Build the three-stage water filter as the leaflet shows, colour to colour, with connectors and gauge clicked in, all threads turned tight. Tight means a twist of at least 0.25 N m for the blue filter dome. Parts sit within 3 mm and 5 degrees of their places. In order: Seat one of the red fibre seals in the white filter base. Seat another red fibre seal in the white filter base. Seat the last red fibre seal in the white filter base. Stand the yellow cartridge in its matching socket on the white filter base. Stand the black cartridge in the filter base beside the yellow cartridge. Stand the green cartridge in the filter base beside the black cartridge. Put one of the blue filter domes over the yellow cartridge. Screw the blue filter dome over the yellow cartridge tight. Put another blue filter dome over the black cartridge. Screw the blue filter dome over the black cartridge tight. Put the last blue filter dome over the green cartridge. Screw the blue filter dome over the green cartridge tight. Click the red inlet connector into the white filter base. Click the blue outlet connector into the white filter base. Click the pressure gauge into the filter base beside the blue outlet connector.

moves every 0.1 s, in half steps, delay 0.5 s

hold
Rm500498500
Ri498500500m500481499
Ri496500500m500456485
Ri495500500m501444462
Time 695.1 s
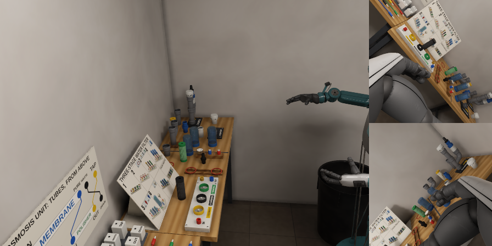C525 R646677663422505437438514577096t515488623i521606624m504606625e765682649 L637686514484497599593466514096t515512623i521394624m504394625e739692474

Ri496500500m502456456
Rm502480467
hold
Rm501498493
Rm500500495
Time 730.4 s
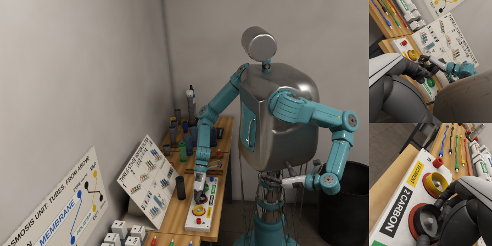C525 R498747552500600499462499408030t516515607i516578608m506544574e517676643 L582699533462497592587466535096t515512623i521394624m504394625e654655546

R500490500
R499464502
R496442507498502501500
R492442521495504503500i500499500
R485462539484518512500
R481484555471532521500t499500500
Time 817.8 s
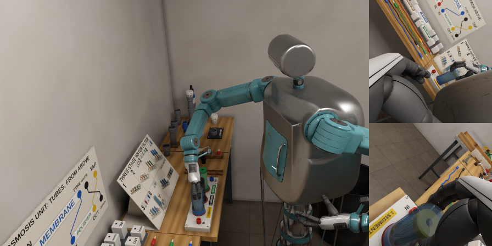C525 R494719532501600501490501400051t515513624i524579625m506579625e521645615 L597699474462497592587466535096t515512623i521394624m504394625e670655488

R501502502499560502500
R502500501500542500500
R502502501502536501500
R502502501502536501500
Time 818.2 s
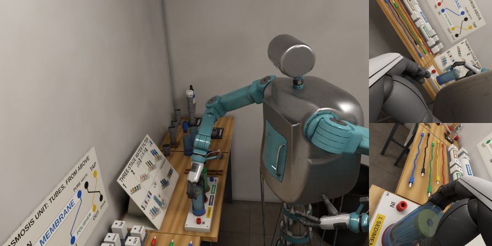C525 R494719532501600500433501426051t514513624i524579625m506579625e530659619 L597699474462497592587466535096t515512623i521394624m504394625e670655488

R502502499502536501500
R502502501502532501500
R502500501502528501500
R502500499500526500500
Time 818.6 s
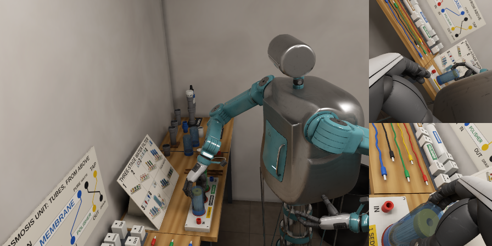C525 R494719532500600499410500456051t516513624i525579625m506579625e533666615 L597699474462497592587466535096t515512623i521394624m504394625e670655488

R502502499500524500500
R502502501502524501500
R502500501502524501500
R502500499500518500500
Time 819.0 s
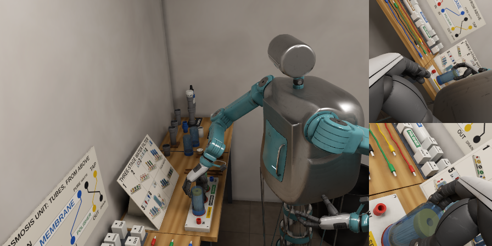C525 R494719532500600499402500478051t516513624i525579625m506579625e533670610 L597699474462497592587466535096t515512623i521394624m504394625e670655488

hold
hold
hold
R502502499502520499500
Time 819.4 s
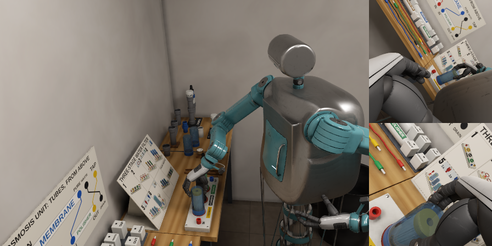C525 R494719532500600499400500496051t516513624i525579625m506579625e534673606 L597699474462497592587466535096t515512623i521394624m504394625e670655488

R502502499502540499500
R502502499500548500500e501516452
R502502501500550500500
R502502501502550501500t505523496i497487498
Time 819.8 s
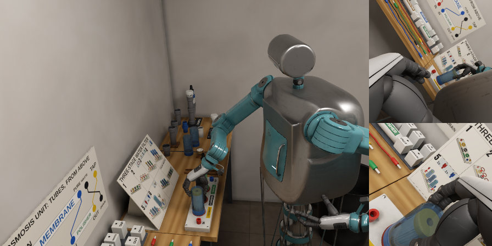C525 R494719532500600499400500500051t516513624i525579625m506579625e534674605 L597699474462497592587466535096t515512623i521394624m504394625e670655488

R502502501502550501500
R502502501501544498500
R502500501501536498500t510523496m499487496e497500466
R500500500500498500500t514523496m498486496e499500502
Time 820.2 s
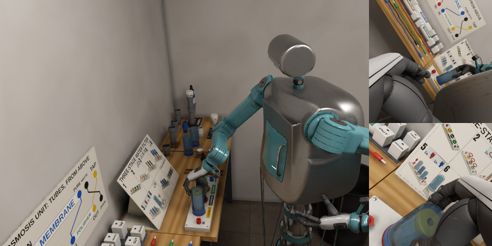C525 R494719532500600499404500527051t514513624i525579625m506579625e535676598 L597699474462497592587466535096t515512623i521394624m504394625e670655488

hold
Rt516523497
R500500500
hold
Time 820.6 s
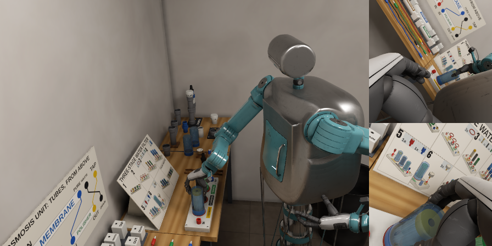C525 R494719531500600499418500558050t508514624i525579625m508580625e535679587 L597699474462497592587466535096t515512623i521394624m504394625e670655488

Rt513522497i498489499m499488498
Rt506510499i499495499m500495499
R500498500t499500500i500501500m500501500
Rt500499500
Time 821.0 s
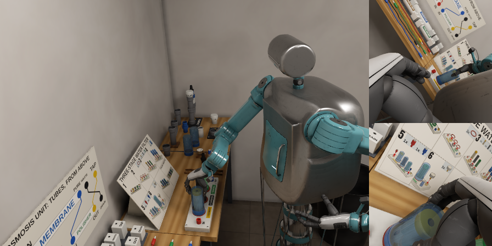C525 R494719532499600499414500551051t511513624i524579625m507579625e536679589 L597699474462497592587466535096t515512623i521394624m504394625e670655488

R500496500t500498500i500502500m500501500
R500484500t501498500i500502500m500502500
R501468498t501496500i500504500m500504500
R501450496t503495500i500505500m500506500e452450508
R501442498t503497500m499504500e421404518
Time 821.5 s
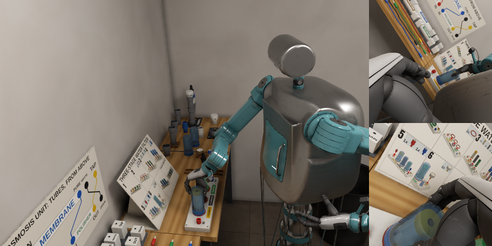C525 R494719532500600499414500552054t510512624i524580625m507581625e536679589 L597699474462497592587466535096t515512623i521394624m504394625e670655488

R499460504t503499500e436414516
R499494504t502500500e471458507
R501510502e493488502
hold
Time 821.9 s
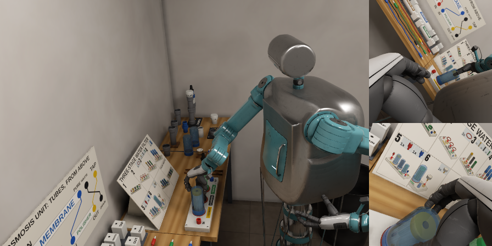C525 R495713531499600498415500552061t511508624i524584625m507585625e531675589 L598699474462497592587466535096t515512623i521394624m504394625e670655488

hold
hold
R502492501489500516500
R505482504480500536500
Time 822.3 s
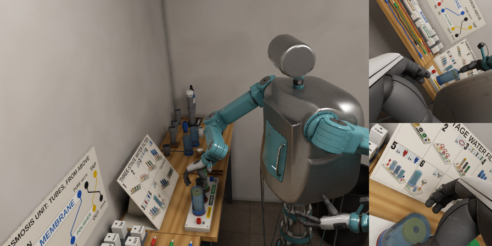C525 R494709532499600499415500553064t514507624i524586625m506587625e523664591 L597699474462497592587466535096t515512623i521394624m504394625e670655488

R509476507471500554500
R509474507467500561500e518514547
R507478504469500552500e515512535
R506484502477500537500e513510520
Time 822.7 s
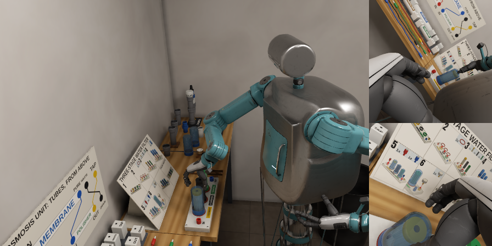C525 R494709531495600496415498553064t514507624i524586625m506587625e524664593 L597699474462497592587466535096t515512623i521394624m504394625e670655488

R504492501488500520500
hold
hold
hold
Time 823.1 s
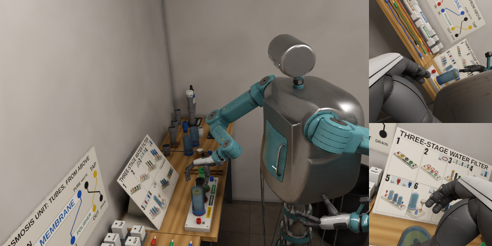C525 R494703532458587475420477556064t514507624i524586625m506587625e527667602 L597699474462497592587466535096t515512623i521394624m504394625e670655488

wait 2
R501500498e520526501
Re545550504
Re557560503
Re562560500
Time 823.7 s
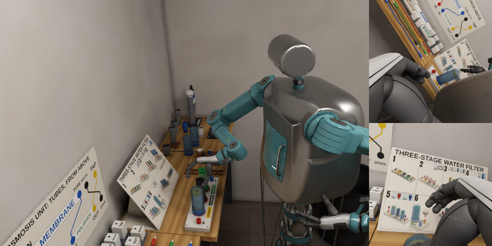C525 R495702532451582471422474557064t514507624i524586625m506587625e528667603 L597699474462497592587466535096t515512623i521394624m504394625e670655488

Re566558495
R500500500499500502500e570554488
Re571552482
Re575548477
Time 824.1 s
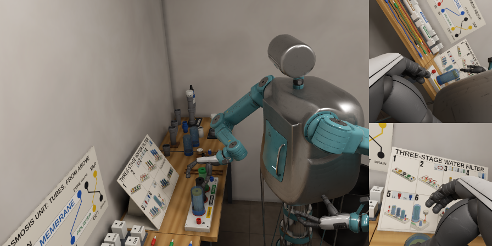C525 R495702532451582471422474557064t514507624i524586625m506587625e536676603 L597699474462497592587466535096t515512623i521394624m504394625e670655488

Re576544471
Re578538463
Re580534458
Re566524462
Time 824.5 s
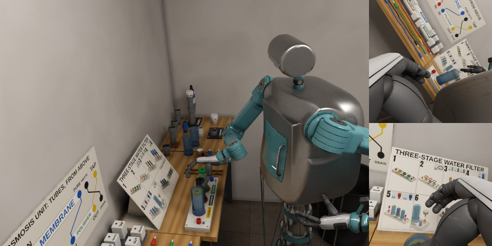C525 R495702532451582471422474557064t514507624i524586625m506587625e550687601 L597699474462497592587466535096t515512623i521394624m504394625e670655488

R500502500
hold
hold
hold
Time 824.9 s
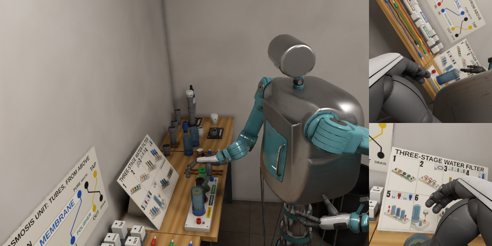C525 R495702532451582471422474557064t514507624i524586625m506587625e566696594 L597699474462497592587466535096t515512623i521394624m504394625e670655488

R497500526502496499500t501499500i499502500m500501500
R495502557505492495500t501496500i499505500m500505500
R493506585507488491500
R493506602507486489500e506472607
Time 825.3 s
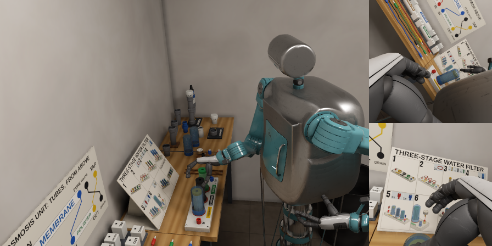C525 R495702532451582471422473557064t514507624i524586625m506587625e570697591 L597699474462497592587466535096t515512623i521394624m504394625e670655488

R490506611507486489500t500498500e506458620
R490506613509484490500e508444621
R490506613509484488500e511430619
R492506612509484488500e512418615
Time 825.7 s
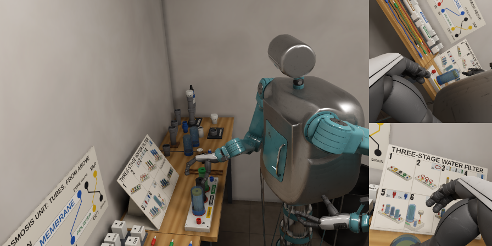C525 R494703542455584471419474552071t515504624i523590625m506590625e571695602 L597699474462497592587466535096t515512623i521394624m504394625e670655488

R492506612509486490500e516404608
R490506611509486490500
R490506613509484490500
R492508614509484488500
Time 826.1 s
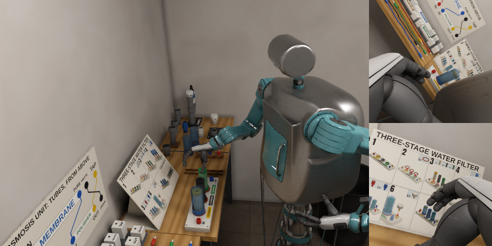C525 R492704563464589472412477542073t515502624i523591625m506591625e573688621 L597699474462497592587466535096t515512623i521394624m504394625e670655488

R492506614509486490500
R490504611510486492500
R492504591510486492500
R494504569508488494500e497446510
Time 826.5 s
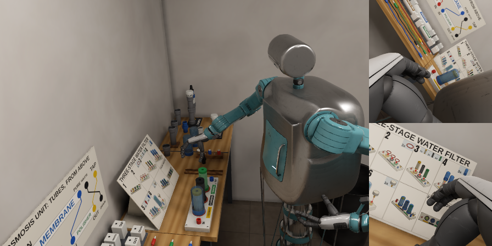C525 R490706590475593474406483529074t515502624i523591625m506591625e576662649 L597699474462497592587466535096t515512623i521394624m504394625e670655488

R496506561507492496500e518496503
R496506576509490496500e526506503
R494506596512488495500e524504502
R493506608512486493500e516500502
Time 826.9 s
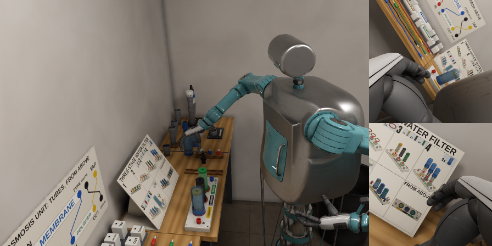C525 R489707613484596479402487517074t515502624i523591625m506591625e574634658 L597699474462497592587466535096t515512623i521394624m504394625e670655488

R490506611512484493500e508502500
R490508611512484493500e494506498
R492508612514484494500e484504498
R494506596512484495500e476498498
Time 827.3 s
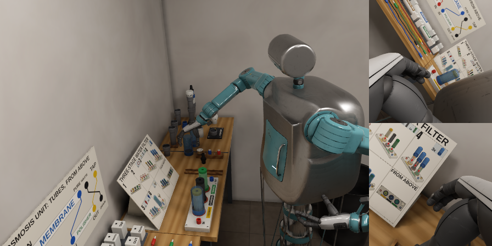C525 R488708629489598484401490509074t515502624i523591625m506591625e579633659 L598699474462497592587466535096t515512623i521394624m504394625e670655488

R494504573509488496500e474490497
R495504557507490496500e468486495
R495502555507492498500
R495500555507494498500
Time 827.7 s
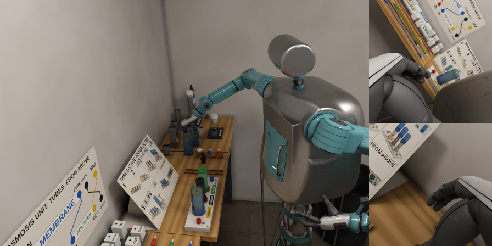C525 R486710650494599490400494499074t515502624i523591625m506591625e579634659 L597699474462497592587466535096t515512623i521394624m504394625e670655488

R497504549507494498500
R497504534505494497500
R498502516
hold
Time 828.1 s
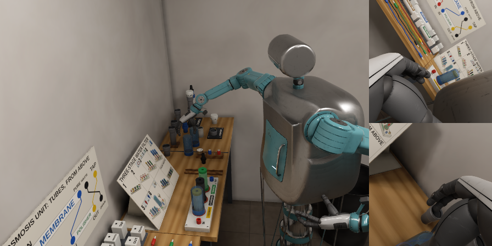C525 R485710667498600497401498489074t515502624i523591625m506591625e573633658 L597699474462497592587466535096t515512623i521394624m504394625e670655488

hold
R500520500t500503500i500498500m500497500
R502542501t500506500i500497500m500498500
R502558501t500502500i500498500
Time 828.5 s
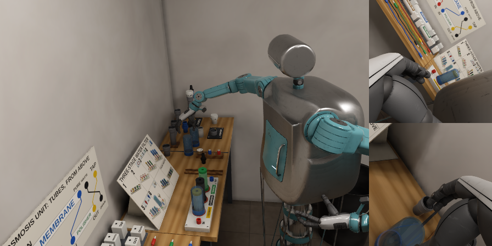C525 R485711674500600499401500486074t515502624i523591625m506591625e571640656 L597699474462497592587466535096t515512623i521394624m504394625e670655488

R500560500m500499500
R501550498t500499500
R501534498502500501500
R500516500
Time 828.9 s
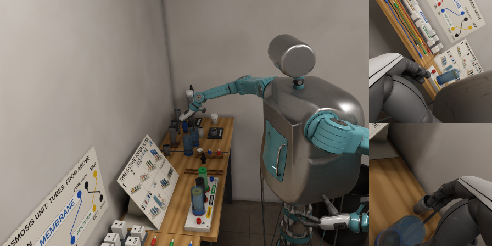C525 R485715674500600500401500486070t515504624i523589625m506590625e571644655 L597699474462497592587466535096t515512623i521394624m504394625e670655488

hold
hold
hold
Rt500506500i500493500m500494500
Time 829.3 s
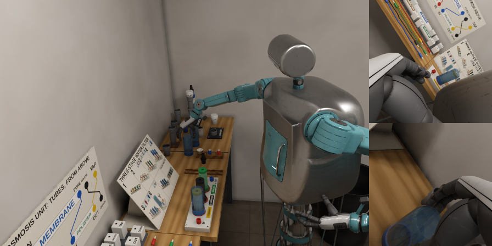C525 R485726674500600500401500486068t515505624i523588625m506589625e569652652 L597699474462497592587466535096t515512623i521394624m504394625e670655488

Rt500512500i500488500m500489500
Rt500513500i500487500m500488500
Rt500502500i500499500m500499500
Rt500509499i500497500m500499499
Rt501520497i499493499m500494498
Rt502526496i499488499m500489498
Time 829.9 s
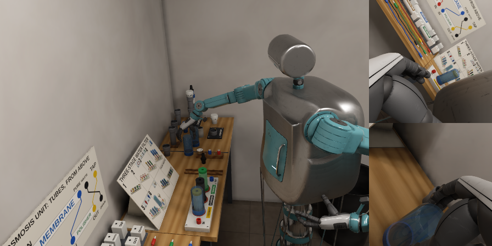C525 R485726674500600500401500486059t515510624i523583625m506584625e568653652 L597699474462497592587466535096t515512623i521394624m504394625e670655488

Rt502524496m500489498
R500488500t502526495i499484498m500486497
R501466498
R500450492m500486497
R501446480500496500500
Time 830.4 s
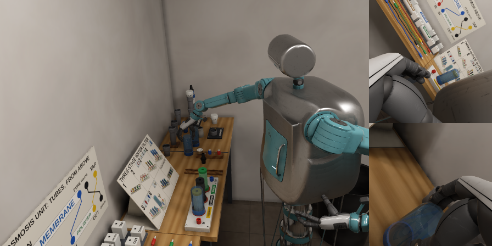C525 R485726674500600500401500486052t515514624i524581625m506581625e568653652 L597699474462497592587466535096t515512623i521394624m504394625e670655488

R502454469500486500500
R504468472500474500500
R505472466498464499500
R506462448498454499500
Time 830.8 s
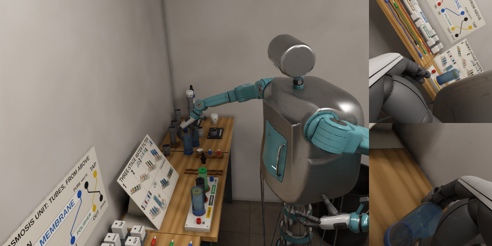C525 R485722674500600501401500486051t515514624i524580625m506580625e570648654 L597699474462497592587466535096t515512623i521394624m504394625e670655488

R507450429500446500500e500470506
R510442420500440500500
R511440416500438500500
R508438417498438499500
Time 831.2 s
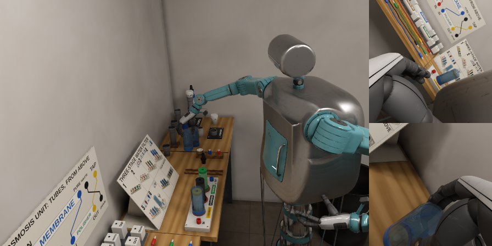C525 R485714669500600501403500476051t515514624i524579625m506580625e572642656 L597699474462497592587466535096t515512623i521394624m504394625e670655488

R510438418499438498500
R511440416501438498500
R511442416500438500500
R508442417498438499500t503527494
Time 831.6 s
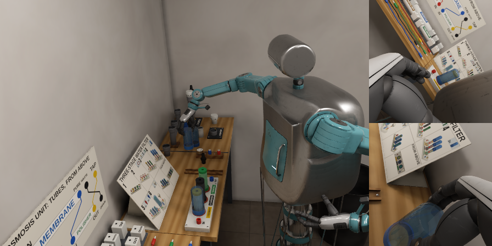C525 R487705656499600501419500442051t515514624i524579625m506580625e572638657 L597699474462497592587466535096t515512623i521394624m504394625e670655488

R508446419498438499500
R508454419500438500500
R510464420501438498500
R510474418501440498500
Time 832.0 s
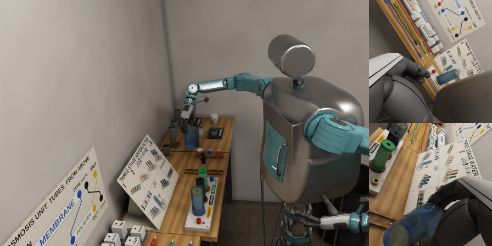C525 R489690636500600501458501409051t515514624i524579625m506580625e566639655 L597699474462497592587466535096t515512623i521394624m504394625e670655488

R509484415498440499500e440506463
R509496413498438499500e443492466
R509504413500438500500e444486464
R509512413500438500500e445488460
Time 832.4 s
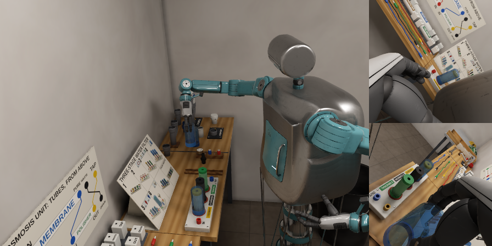C525 R491680619499600500502500400051t516514624i524580625m506580625e554646649 L597699474462497592587466535096t515512623i521394624m504394625e670655488

R509516415498438499500e444486456
R508518417498440499500e443484449
R510516418500440500500e444480445
R511516416500438500500e444476439
